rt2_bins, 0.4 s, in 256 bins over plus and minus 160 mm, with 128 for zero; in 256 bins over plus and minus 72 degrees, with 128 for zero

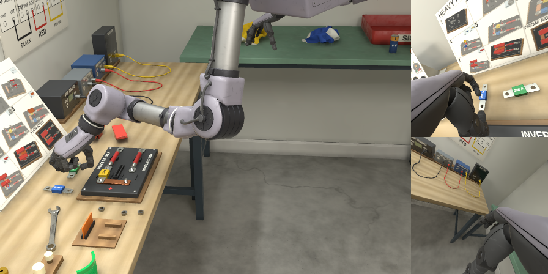R 407 -474 166, 0 0 -100, 100 0 0, 96, tips 15 -12 123, 26 105 124, 5 106 125, -16 106 122, -40 102 103. L 393 452 51, 3 -3 -100, -55 -83 1, 18, tips 15 -24 108, 23 -69 110, 5 -44 74, -11 -40 66, -27 -38 59. Base. Camera -572 1074 704, 57 -69 -46, -78 -62 -3

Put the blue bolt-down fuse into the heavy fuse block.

0 128 128 128 128 128 128 0 128 128 128 128 128 128 128 128 128 128 128 128 128 128 128 140 145 128 129 129 196 206 128 128 128 128 128 128 128 128 128 128 128 128 128 128 128 128 128 128
